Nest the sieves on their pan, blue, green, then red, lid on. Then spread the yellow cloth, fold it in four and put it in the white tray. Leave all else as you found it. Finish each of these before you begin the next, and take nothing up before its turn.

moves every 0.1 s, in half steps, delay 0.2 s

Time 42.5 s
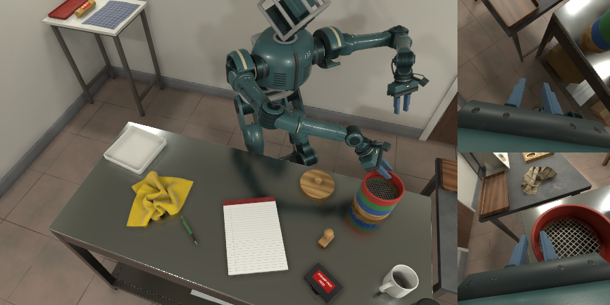C551 R643758425570564468458500409026e532714463 L671749494514591460406500467039e687719584

R406466507505512506500 L413522444497516500500
R396482508507514505500 L411524444497514500500
R392486509507514505500 L412524442497514500500
R391488511508514506500 L413522444497514500500e478508414
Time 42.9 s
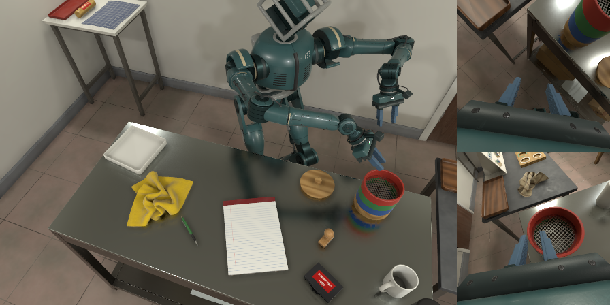C551 R630746426566567465453501412026e520703460 L653753481510590457403500477052e687722566

R391488511507514507500 L413522444497514500500e471506412
R392492509507514507500 L413522444497514500500
R392498509510516508500 L412522442497516500500
R391494511510520508500e417482522 L413520444496516501500
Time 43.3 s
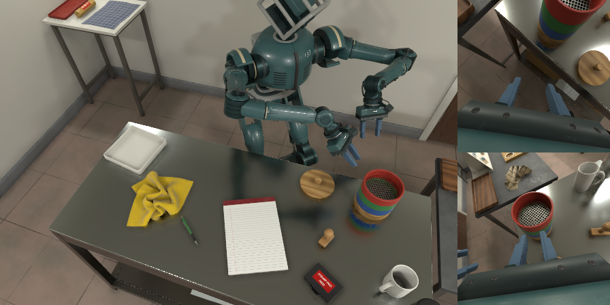C551 R606742428560570461443503418026e499697460 L634759469506589455401500487052e682724546

R388498511511522509500e421484526 L413524444496514501500
R389502509511522509500 L413524444497514500500
R389508509512522510500 L413522444497514500500
R388510508512524510500 L413522444497514500500
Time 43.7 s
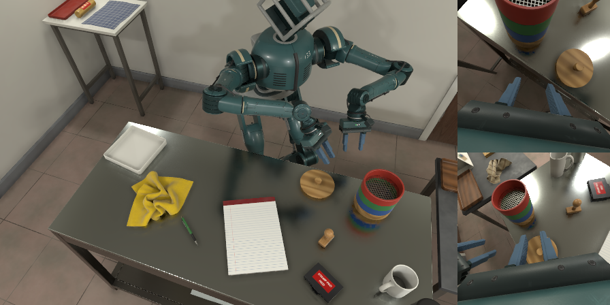C551 R582741430550576458432504427026e480695464 L614763456500588453400499498052e672727528

R388510508511522512500 L413522444496514501500
R388512508509522510500e429512541 L416522444496514501500
R389512506510520508500e430516545 L423520448497514500500
R389512506510520508500e434524547 L435516459497512500500
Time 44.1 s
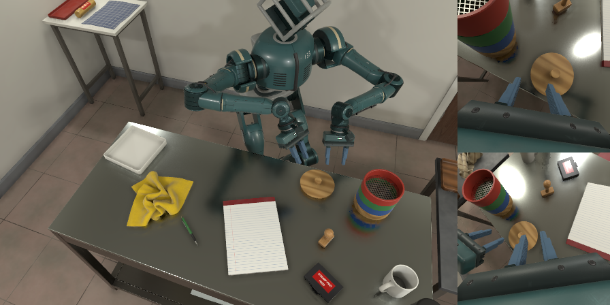C551 R558743432537582457421504439026e464697471 L595768443495587452400500509052e658730514

R389514504510518508500e437530550 L463510477
R389514503508516509500 L490504492
R389512504508516509500
R394512502507516507500
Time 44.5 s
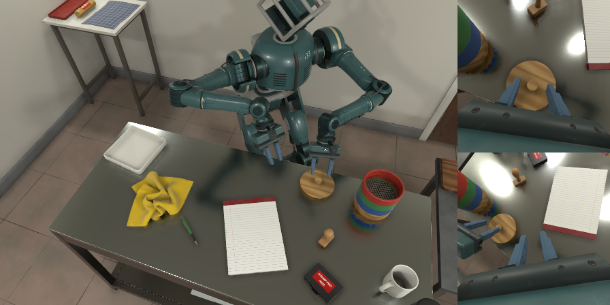C551 R533745432526587458412503452026e448702481 L582772434492587451401500517052e646732506

R407512501505514506500 L500500500
R426508502505510506500
R457504501504506504500
R486502499
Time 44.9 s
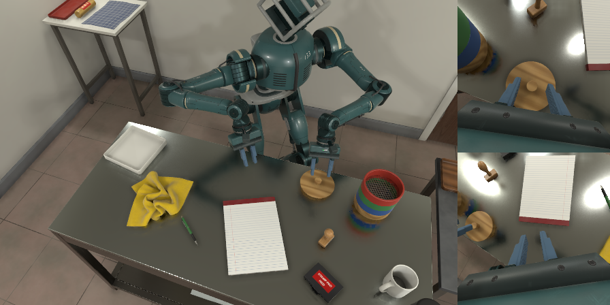C551 R511748433517590459407501463026e437711493 L582772434491587451401500517052e646732506

hold
hold
L500520497
L499538496
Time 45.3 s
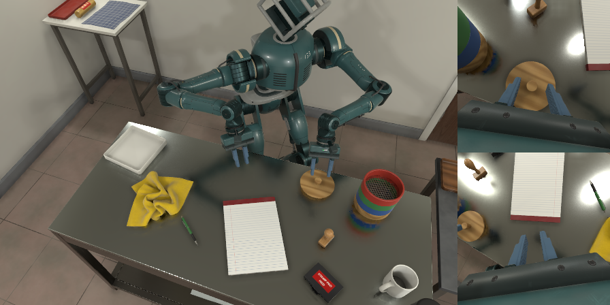C551 R505748433515591460406500465026e435713495 L582772434491587451401500517052e646732506

R500500500 L497544497
L497540500
L499538501
L500534500
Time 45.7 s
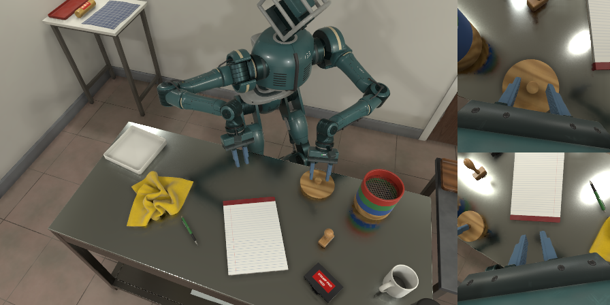C551 R505748433514591461406500465026e436713495 L581780434491587451401500517052e646735506

L500520500
L500506500
hold
L500500500500502500460
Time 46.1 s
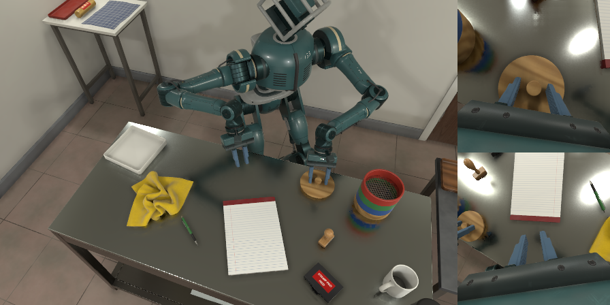C551 R505748433514591460406500465026e436713495 L581785434491587451401500517052e645738507

L500500500500502500460
L500500500500500500460
L500500500500500500460
hold
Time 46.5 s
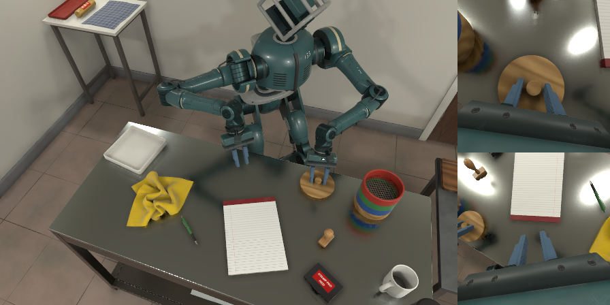C551 R505748433514591460406500465026e435713495 L581785434491587451402500517036e645738507

hold
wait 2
L501464499
L503428492500498500500
L510410472499496499500
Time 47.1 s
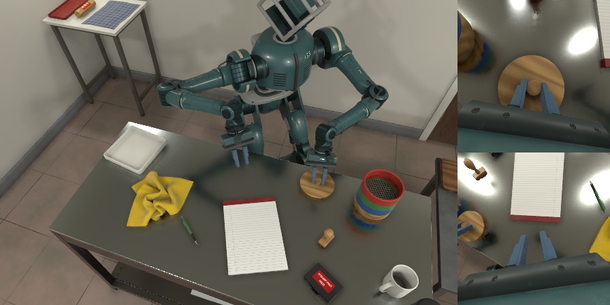C551 R505748433514591460406500465026e435713495 L581785434491587451402500517027e645738507

L515408454500494500500
L521410440500492500500
L527412435500490500500
L530414435499490499500
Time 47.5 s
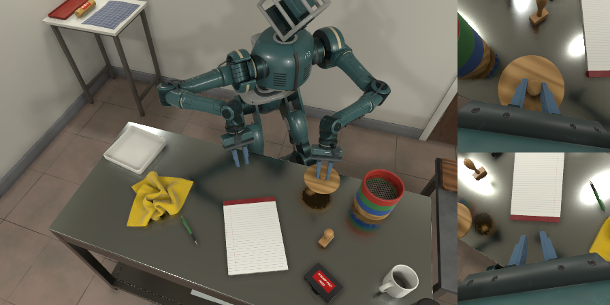C551 R505748433514591460406500465026e435713495 L583768428492587451401500515027e644729504

L537416439499488499500
L553420446497484500500
L571432457499480501500
L588460471500476500500
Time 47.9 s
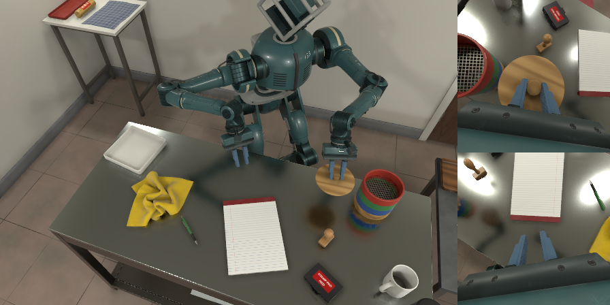C551 R505748433514591460406500465026e436713495 L590749414497587451400500507027e635718500

L596492483499474499500
L587518491499478499500
L564530496500484500500
L534522499
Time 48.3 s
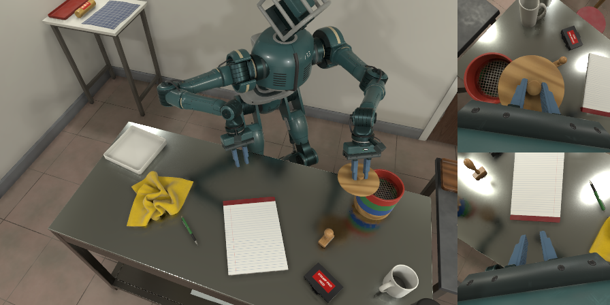C551 R505748433514591460406500465026e436713495 L608740408505587450401500490027e635712501

L511510501
hold
hold
hold
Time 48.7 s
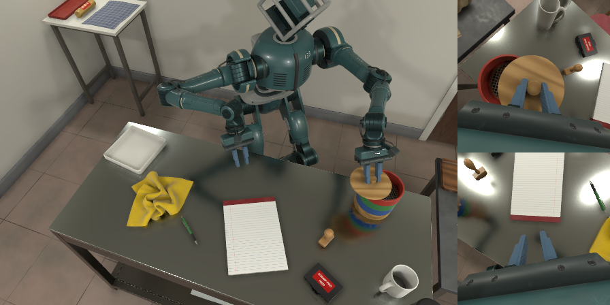C551 R505748433514591460406500465026e435713495 L617745407509587451402500483027e639714502

hold
hold
L499498501
hold
L500498500
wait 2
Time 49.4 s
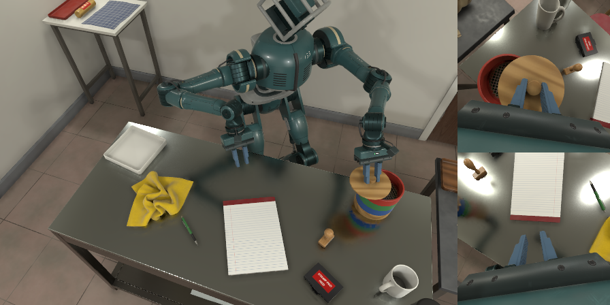C551 R505748433514591460406500465026e435713495 L617744407509587451402500483027e639714502

L524504502
L549508506
L563510507
L558510507
L541516506
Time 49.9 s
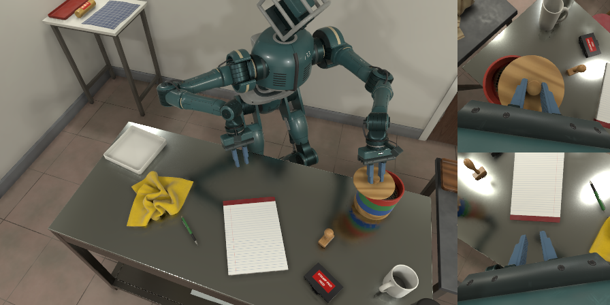C551 R505748433514591460406500465026e435713495 L622745408509587451402500483027e642715504

L524520503
L511520501
L503518500
L499516501
